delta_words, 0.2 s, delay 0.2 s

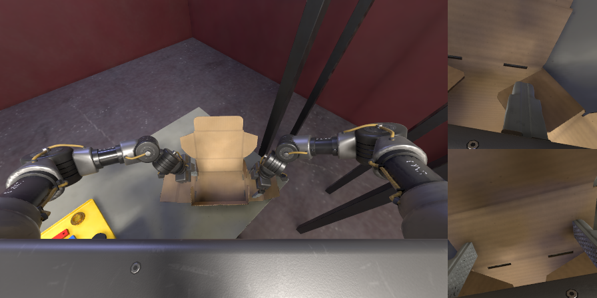R 140 747 307, -25 97 -1, 2 0 -100, 109. L -138 710 342, 32 92 21, -9 -20 98, 0. Base. Head 0 56. Camera 764, 0 83 56, 100 0 0

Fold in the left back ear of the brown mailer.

R down 9 tipaway 0 open 1 L right 38 down 20 away 19 tipaway 2 ccw 1 tipleft 13 open 1 B500500500
